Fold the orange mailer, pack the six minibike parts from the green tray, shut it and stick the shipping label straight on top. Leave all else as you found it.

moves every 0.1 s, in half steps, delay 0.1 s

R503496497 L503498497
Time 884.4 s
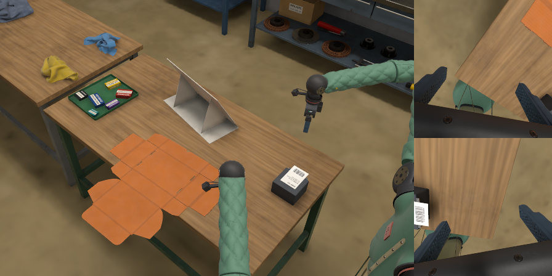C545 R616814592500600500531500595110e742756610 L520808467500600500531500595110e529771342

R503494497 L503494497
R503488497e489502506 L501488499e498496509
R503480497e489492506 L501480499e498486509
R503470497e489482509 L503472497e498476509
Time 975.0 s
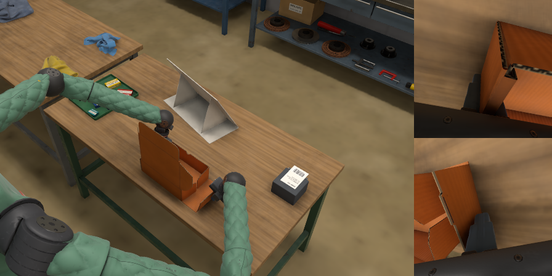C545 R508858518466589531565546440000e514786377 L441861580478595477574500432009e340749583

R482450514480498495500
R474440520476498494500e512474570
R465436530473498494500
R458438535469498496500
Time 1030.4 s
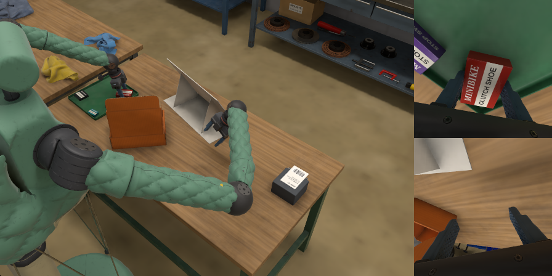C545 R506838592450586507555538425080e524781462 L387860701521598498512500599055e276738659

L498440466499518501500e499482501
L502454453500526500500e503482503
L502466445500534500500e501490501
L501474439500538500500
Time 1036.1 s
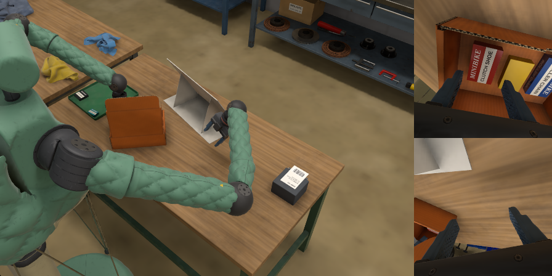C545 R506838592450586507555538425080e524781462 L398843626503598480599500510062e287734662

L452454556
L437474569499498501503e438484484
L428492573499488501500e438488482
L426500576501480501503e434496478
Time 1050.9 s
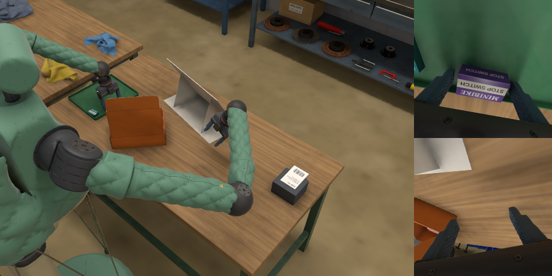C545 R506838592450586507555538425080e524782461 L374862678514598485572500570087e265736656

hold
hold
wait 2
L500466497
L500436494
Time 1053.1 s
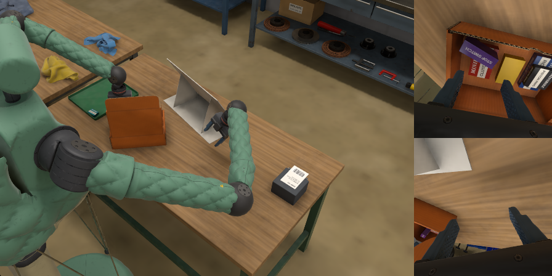C545 R506838592449586507555538425080e524782462 L399838628502598480599500511060e285730662

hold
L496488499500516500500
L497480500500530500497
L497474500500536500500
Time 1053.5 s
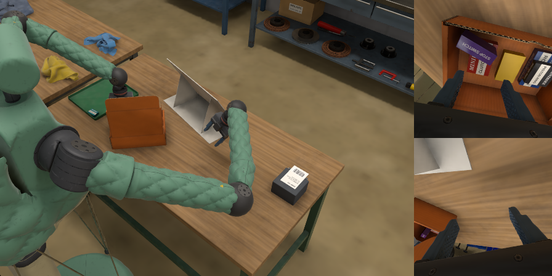C545 R506838592450586507555538425080e524782461 L400837627502598479600500507060e287730663

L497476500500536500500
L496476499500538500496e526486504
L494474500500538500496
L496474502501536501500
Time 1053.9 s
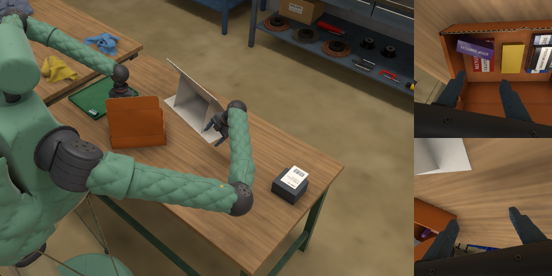C545 R506838592449586507555538425080e524782462 L399833627496598479598499480054e288727663

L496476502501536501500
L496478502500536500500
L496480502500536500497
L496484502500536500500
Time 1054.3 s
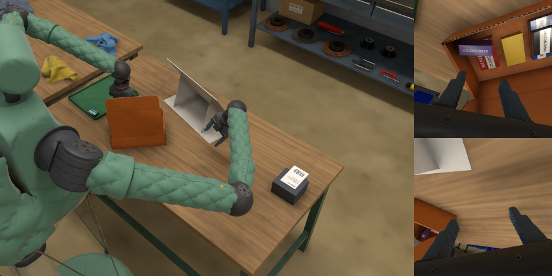C545 R506838592450586507555538425080e524782462 L398828628491598482589500455053e289725663

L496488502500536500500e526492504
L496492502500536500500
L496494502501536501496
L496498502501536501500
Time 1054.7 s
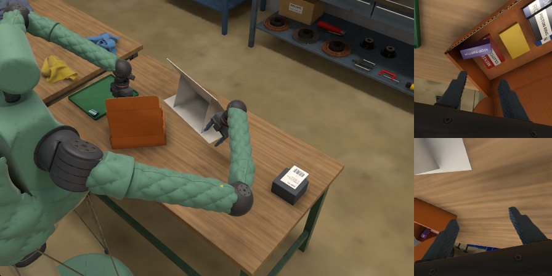C545 R506838592450586507555538425080e524782462 L398826629487598484576499435050e291723664

L497500503500538500500
L497504503500538500500
L496506502500536500497e524500503
L496510502500536500500
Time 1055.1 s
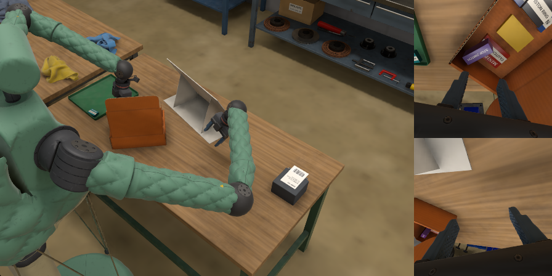C545 R506838592450586507555538425080e524782462 L397827630483598489553500415046e294723664

L496512502500536500500
L496516502500536500500
L497518503500536500497
L497522503501536501500e531504504
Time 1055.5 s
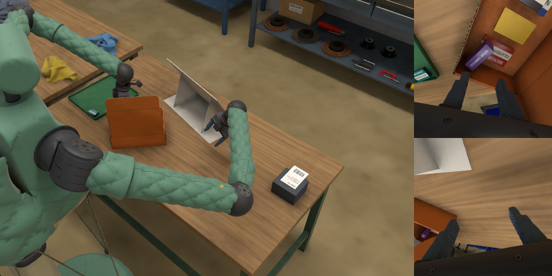C545 R506838592450586507555538425080e524782462 L397830630480598493528499404043e296723664

L499522501501536501500
L497520503500538500500
L497520503500538500496
L496522502501536499500
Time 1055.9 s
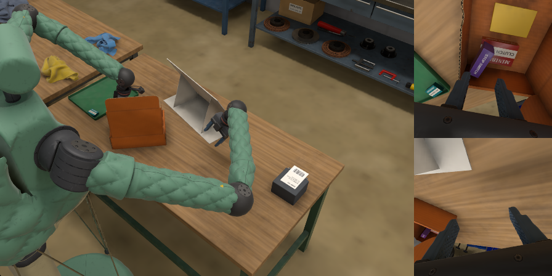C545 R506838592449586507555538425080e524782462 L396835631479598499502499400040e300724665

L497520500501534499500
L497512500500522500500
hold
hold
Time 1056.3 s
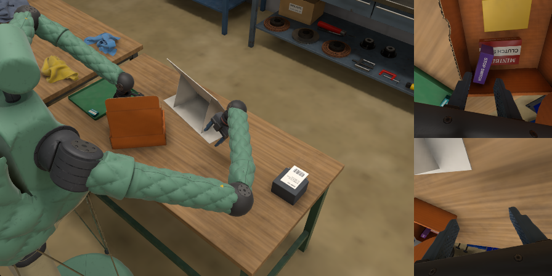C545 R506838592450586507555538425080e524782462 L396839632480598504479500402036e301725665

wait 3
L497498500
Le513500501
hold
hold
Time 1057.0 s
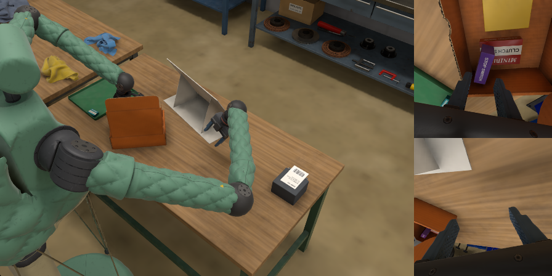C545 R506838592449586507555538425080e524782462 L396839632480598504479500402036e301725665

hold
L499518499500502500500
L497538500
L497546500500502500500
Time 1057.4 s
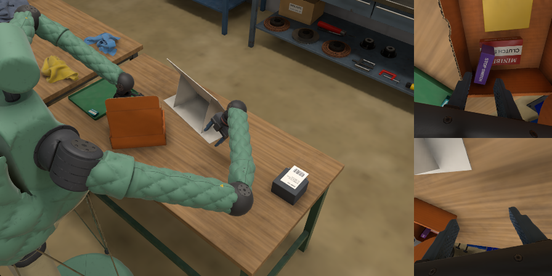C545 R506838592449586507555538425080e524782462 L396841632480598504478500402036e302725665

L500540500e528520502
L499536499e526516502
L501528499e521520500
L499516499
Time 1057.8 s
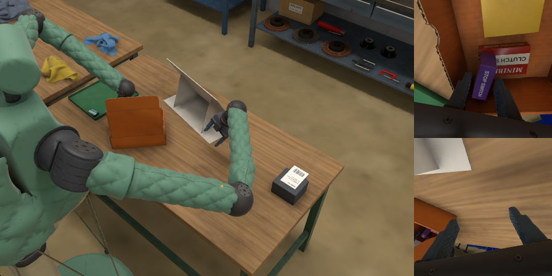C545 R506838592450586507555538425080e524782462 L396849633479598504478499403036e305730665

hold
hold
L500496497501500499476
hold
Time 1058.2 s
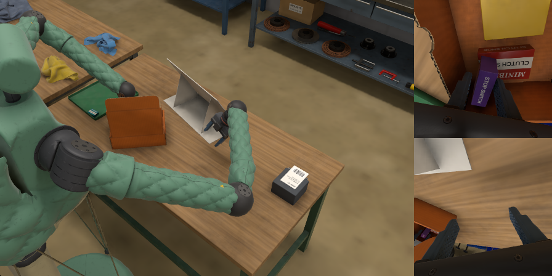C545 R506838592450586507555538425080e524782461 L396853633480598504478499403036e305731665

hold
hold
hold
hold
L507484493500498503500
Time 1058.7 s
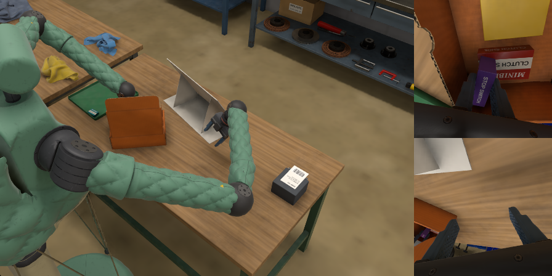C545 R506838592449586507555538425080e524782462 L396853633480598505478500403023e305731665

L514472488500492503500
L515472487500480506500
L512482490502470507500
L510488492502466510500
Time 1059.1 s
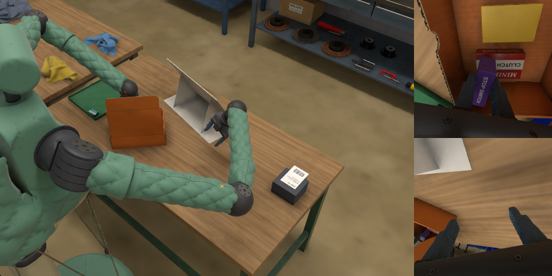C545 R506838592449586507555538425080e524782462 L398849631478597503485500401023e307730665

L510490492502464510500e538506500
L508490494502464510500e535504500
L507490493502466510500
L504492493503466511500
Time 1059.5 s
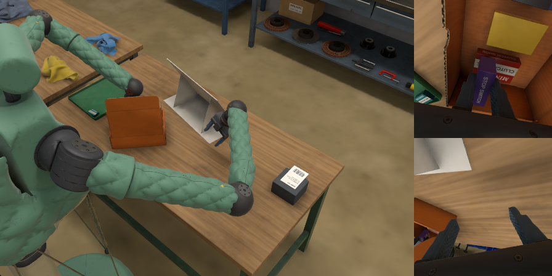C545 R506838592449586507555538425080e524782462 L400847630470595497514501401023e312730665

L503494494503466511500
L501496493505466513500
L500496494508466515500
L498496496509466517500e537508498
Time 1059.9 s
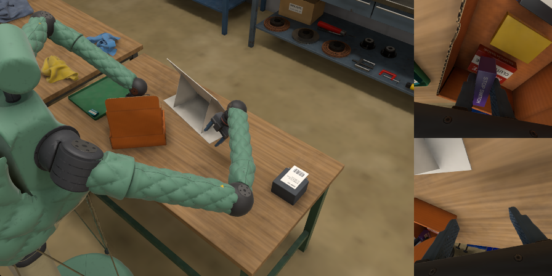C545 R506838592450586507555538425080e524782461 L401846629463592492537506407023e316732665

L497498494511468515500
L497498494509468514500
L494498495508466515500
L494500495508468515500e527510497
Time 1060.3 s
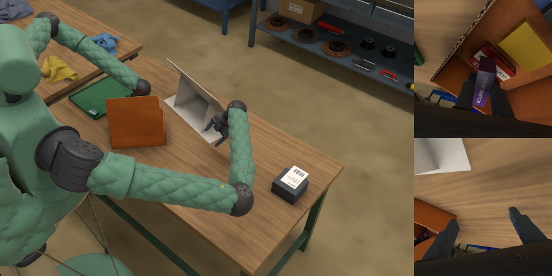C545 R506838592449586507555538425080e524782461 L401846628455588488557518420023e320733665

L494500495508468515500e530508497
L495500493509468514500e527508497
L493500493509468514500
L494500495511468515500
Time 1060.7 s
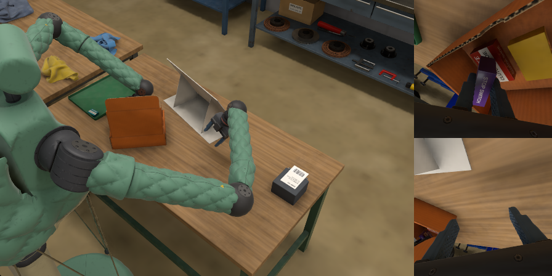C545 R506838592449586507555538425080e524782461 L400847627449584481572529437023e323733665

L493502496512470516500
L491502495515472519500
L493502496516474518500
L494500495518474519500
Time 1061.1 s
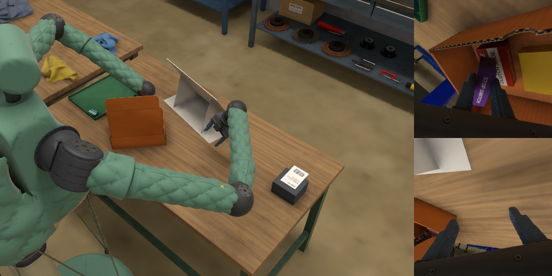C545 R506838592449586507555538425080e524782461 L399848626444579478579544457023e326734664

L493500496518474519500
L491502495518474519500e534502496
L491502495518474519500
L493502496519474518500
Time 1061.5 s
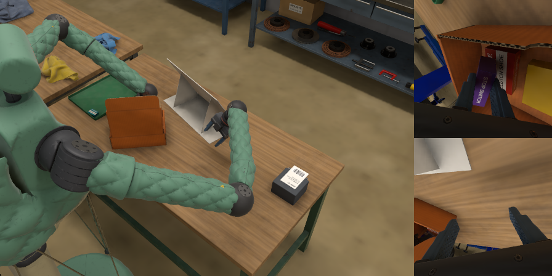C545 R506838592449586507555538425080e524782461 L397849625437574476578559479023e330734664

L491502495516474518500
L491504495516474518500
L493504496515476516500
L496510496510484509500
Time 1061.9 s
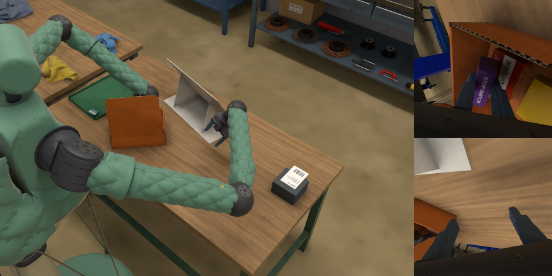C545 R506838592449586507555538425080e524782461 L396850625433569473571570502023e334735663

L497514497
L497510500
hold
L499498499
